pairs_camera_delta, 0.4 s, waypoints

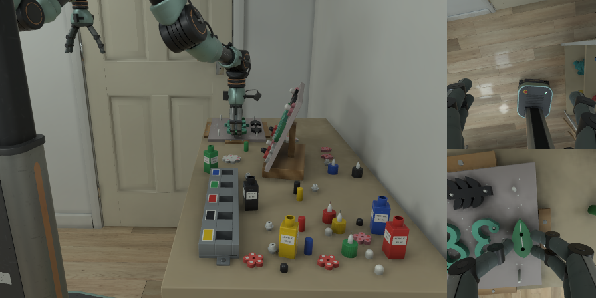R 45 -69 1340, 1 94 34, -8 34 -94, 22, tips 0 -20 145, 12 20 146, -12 19 146. L -543 -392 1520, 0 94 33, 97 8 -23, 126, tips 0 75 145, 12 -74 147, -12 -74 147. Base. Camera 420, 0 -94 -33

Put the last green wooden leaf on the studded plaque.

R: position x=+0 y=+3 z=+0 grip=-15 thumb thumb_x=+0 thumb_y=+6 thumb_z=-2 index index_x=+0 index_y=-3 index_z=-1 middle middle_x=+0 middle_y=-5 middle_z=-1 | L: position x=+0 y=+0 z=+0 | base forward=+0 left=+0 turn_left=+0.0
